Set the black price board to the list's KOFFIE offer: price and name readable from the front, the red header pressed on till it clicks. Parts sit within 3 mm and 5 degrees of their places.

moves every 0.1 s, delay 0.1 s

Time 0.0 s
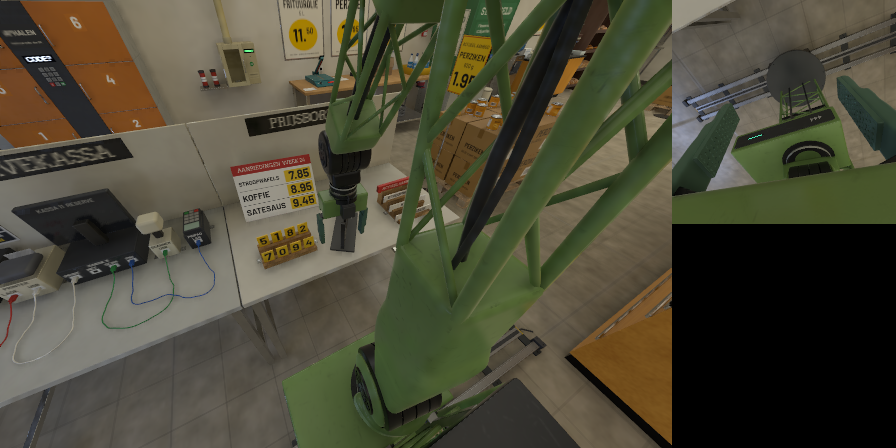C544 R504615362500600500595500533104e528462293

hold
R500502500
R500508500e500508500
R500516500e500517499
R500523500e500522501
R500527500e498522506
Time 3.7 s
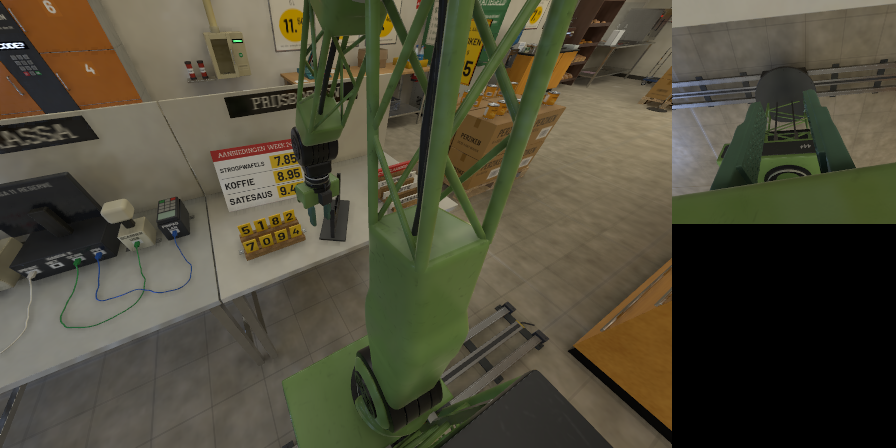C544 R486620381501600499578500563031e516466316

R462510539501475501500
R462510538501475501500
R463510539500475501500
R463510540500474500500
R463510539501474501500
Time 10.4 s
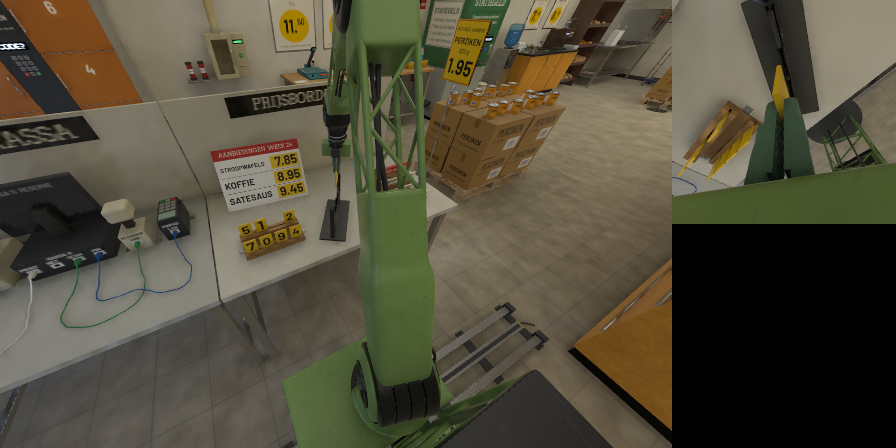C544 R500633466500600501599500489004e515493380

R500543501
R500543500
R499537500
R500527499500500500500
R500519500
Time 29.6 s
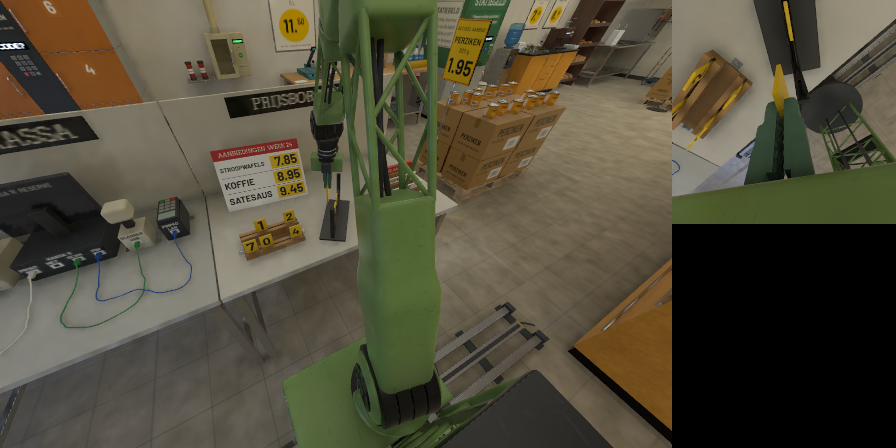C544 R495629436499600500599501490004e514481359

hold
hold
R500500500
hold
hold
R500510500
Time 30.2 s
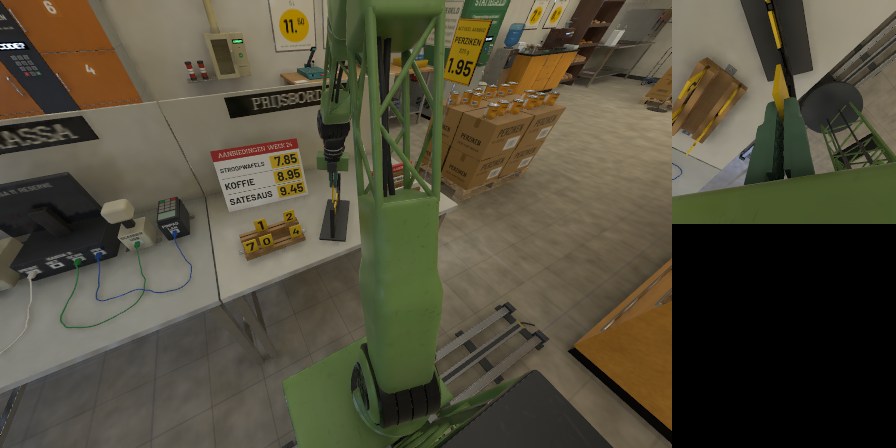C544 R497629436500600500599500489004e514481359

R500522500
R499536501
R499543500
R500543500
R500538500
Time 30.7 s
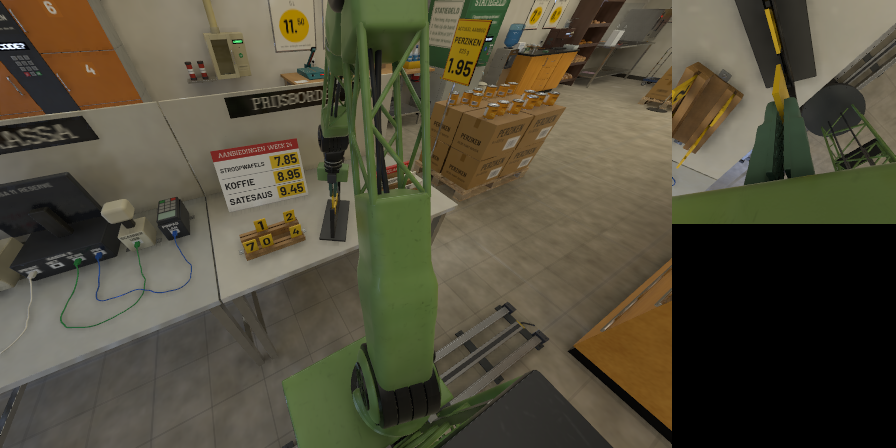C544 R497642436500600500599500489004e512486369

R500527499
R500518500
R501514499
R500514500
R500518500
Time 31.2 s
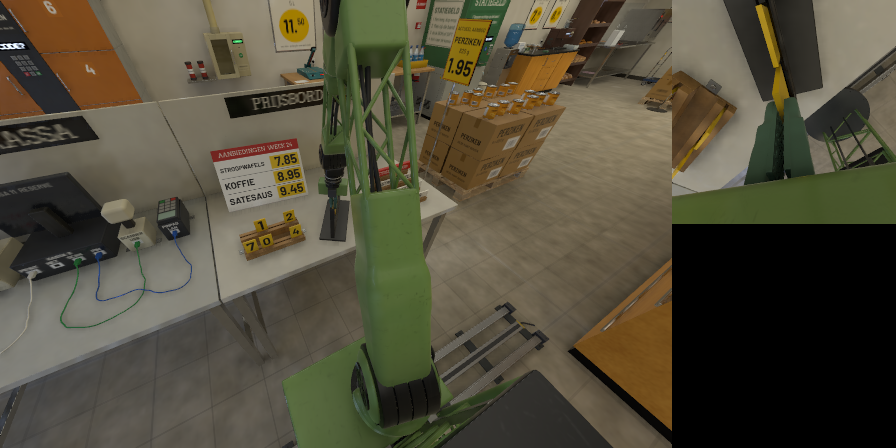C544 R497657436500600500599500489004e510493379

R500521500
R500522500
R500518500
R500511500
hold
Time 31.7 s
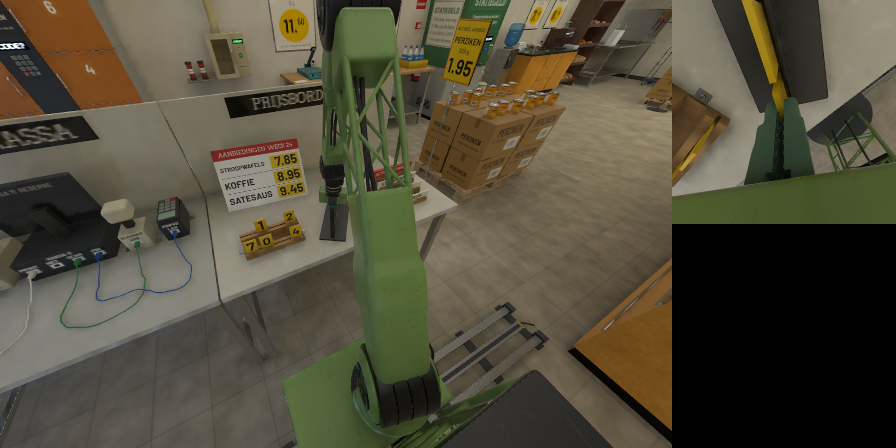C544 R497667436500600500599500489004e508499388

hold
hold
R500502500500500499518
hold
hold
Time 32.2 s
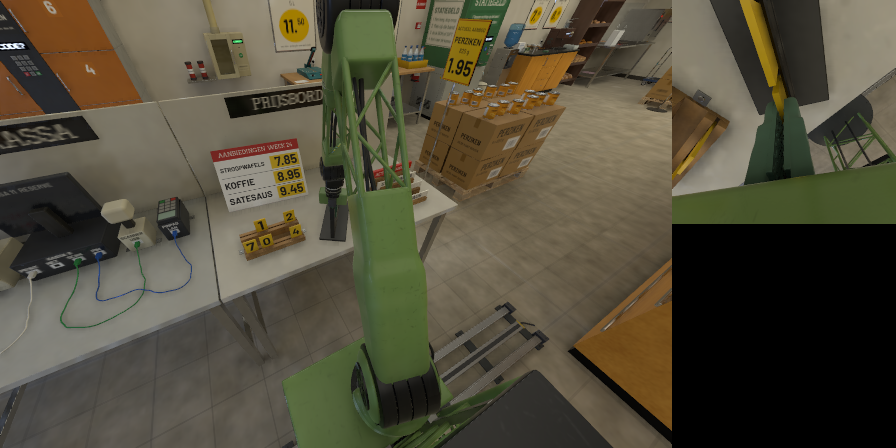C544 R497667436500600500599500489004e508500388

hold
hold
hold
hold
R500491500
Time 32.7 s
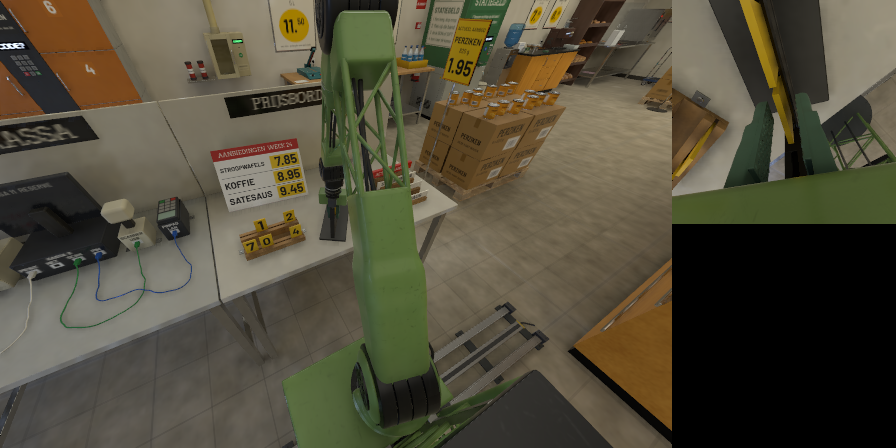C544 R497668436500600500599500489024e508500388

R500480500500500500508
R500468499
R500461500
R500458501
R500460500
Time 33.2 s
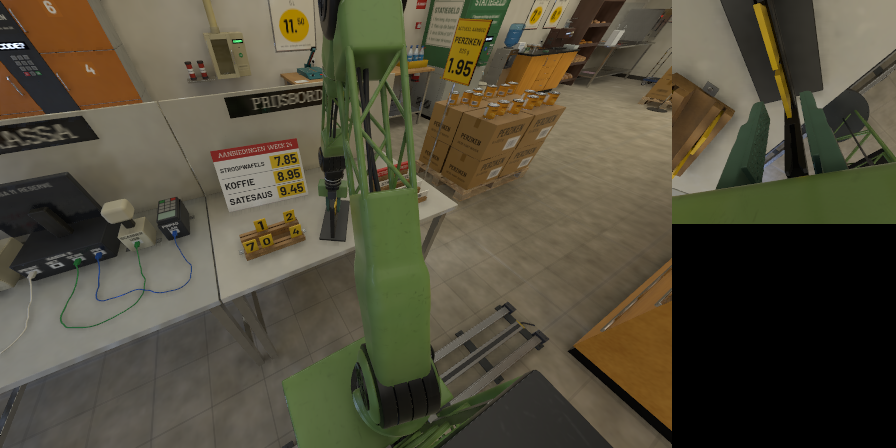C544 R497653436500600500599500489032e511490375

R500469500
R500478500
R500489500
R500496500
hold
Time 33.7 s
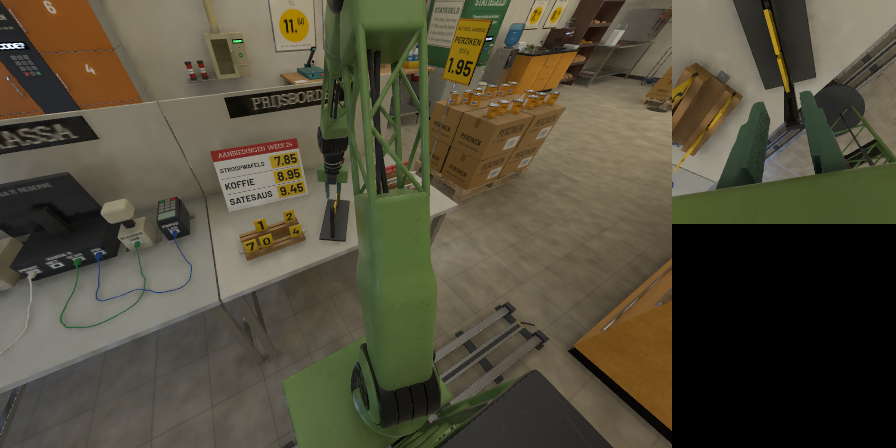C544 R497641436500600500599500489032e512485368

hold
B500500499
B500496491
B500490475
B500483458
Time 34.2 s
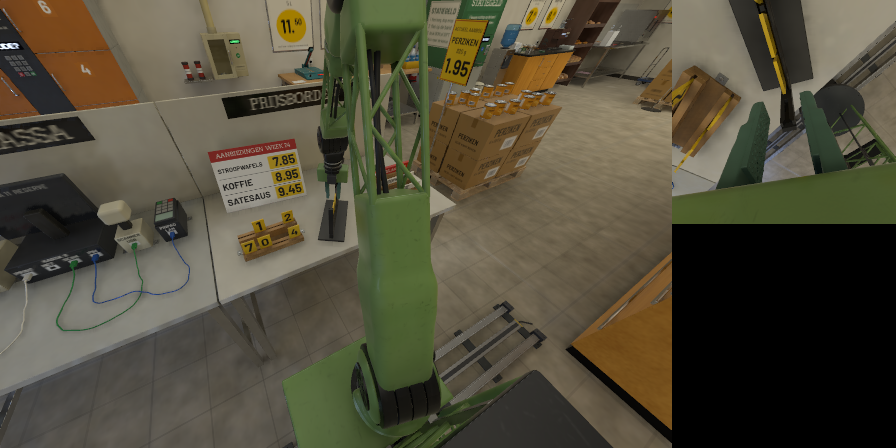C544 R498641436501600500599499489032e511485367

B501478445
B502475437
B503474434
B505475437
B505479445
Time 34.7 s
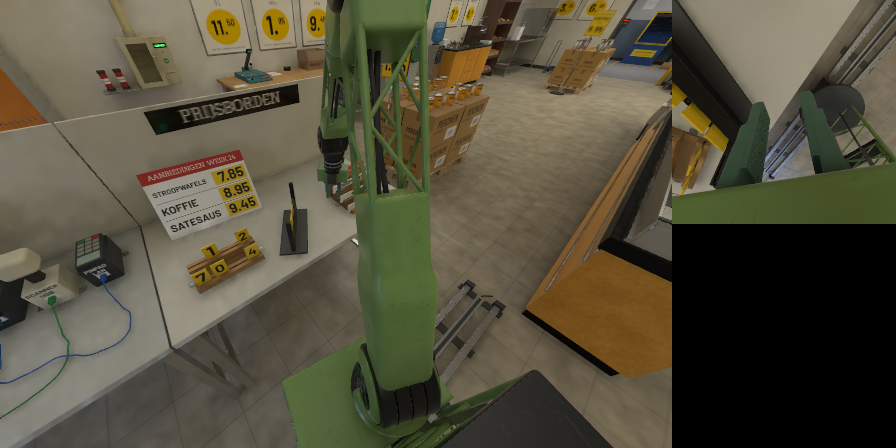C544 R497641436500600500599500489032e512485368

B504484458
R499499499500500500500 B503491475
hold
hold
hold
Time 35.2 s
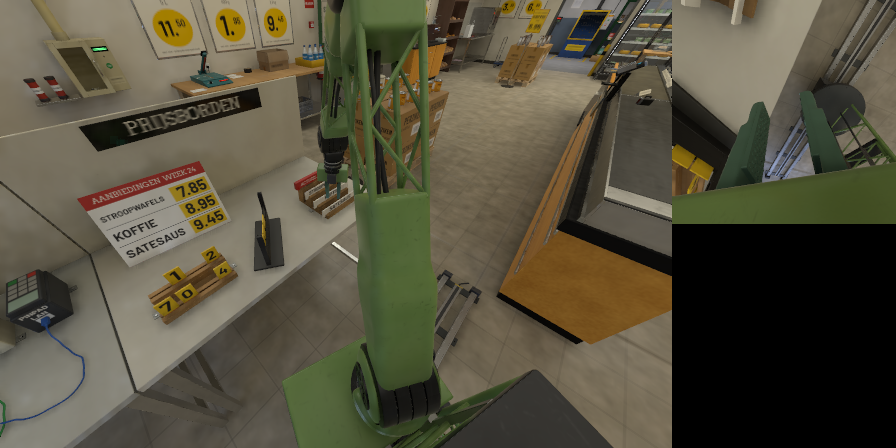C544 R497641436500600500599500489032e512486368

hold
hold
hold
R500500510500494500500
R499500521500486500500
R499501528500477500500
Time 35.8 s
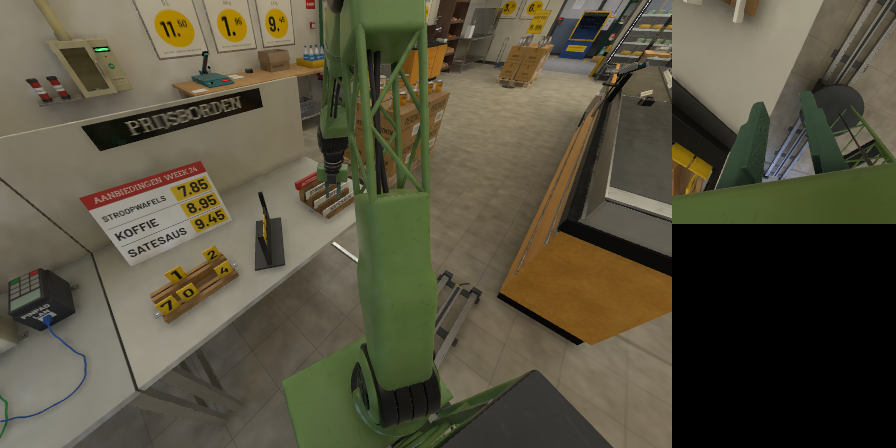C544 R497641439500600500600500495032e512487370

R499500528500470500500
R499500528500467500500
R499500529500466500500
R499500529500466500500
R499501529500466500500
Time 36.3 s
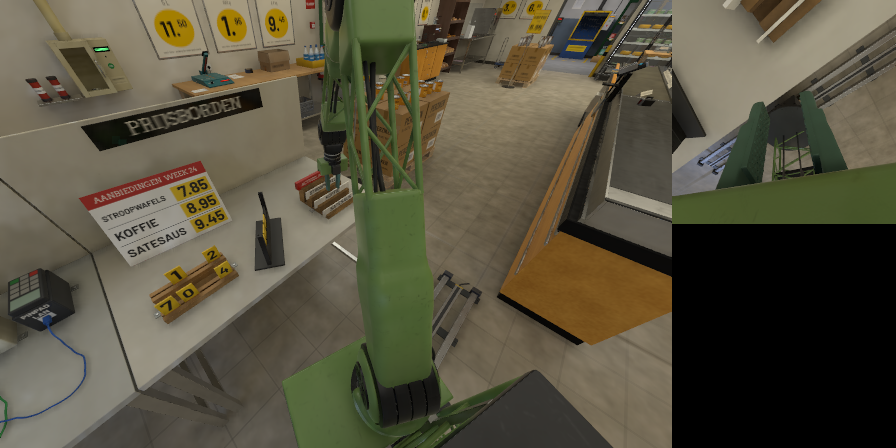C544 R497641454500600499586500550032e512493379

R499502529500466500500
R499503529501466500500
R499504528501467500500
R499504528500467500500
R499506528500466500500
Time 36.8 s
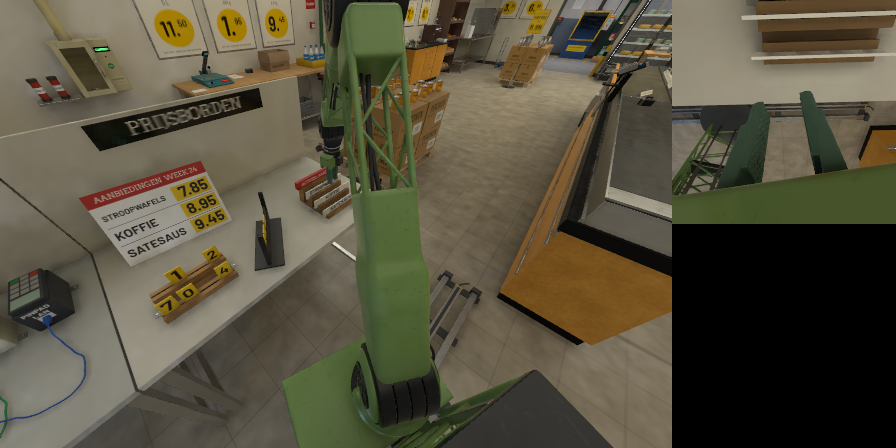C544 R496642469501600500540500592032e511500389

R499508528500466500500
R499511526500467500500
R500513526501467501500
R500516524501466501500
R499519521500466500500
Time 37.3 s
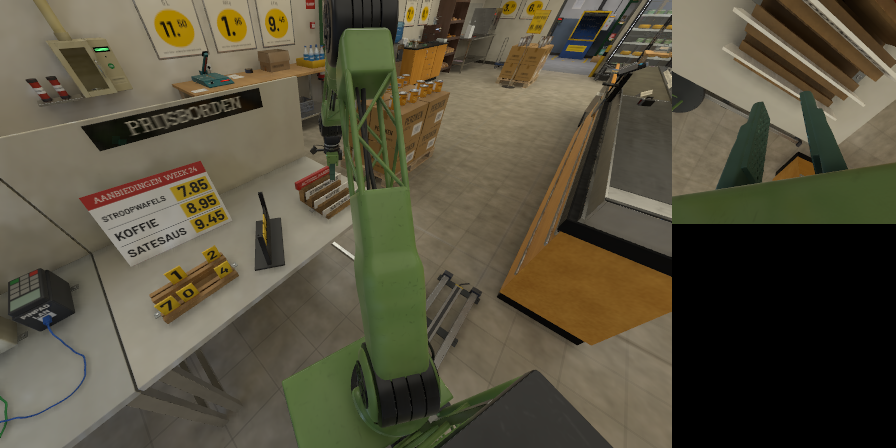C544 R496647483500600500485500599032e511507397

R498523517500466500500
R499525513501468500500
R501524508501475500500
R500522504500484500500
R500514502500492500500
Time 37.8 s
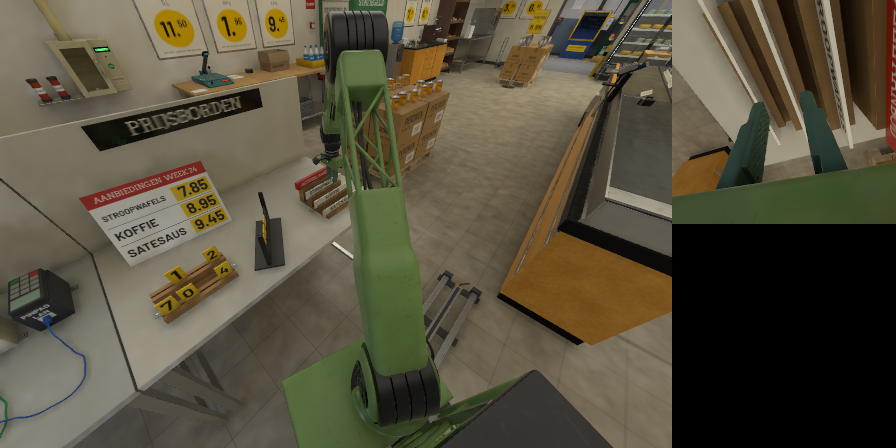C544 R495660491500600500431500572032e509518408

hold
hold
hold
hold
R499508499500500500492
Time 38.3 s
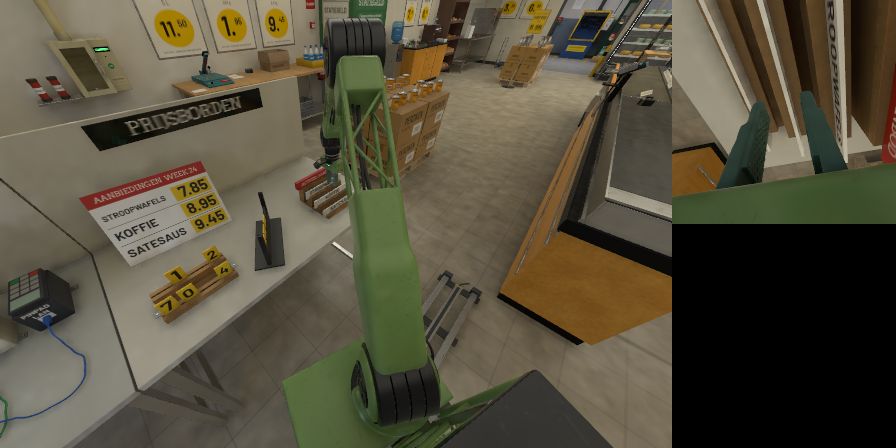C544 R495662491500600500428500569032e509519409

R499517499
R499525500
R500527500
R500524500
R500520500
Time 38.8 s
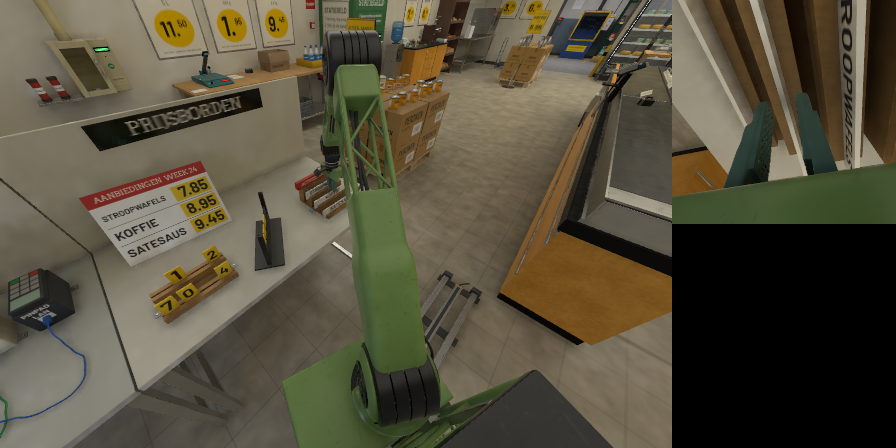C544 R495673491500600500428500569024e508524413

R500515500
R500513500
R500509500
hold
hold
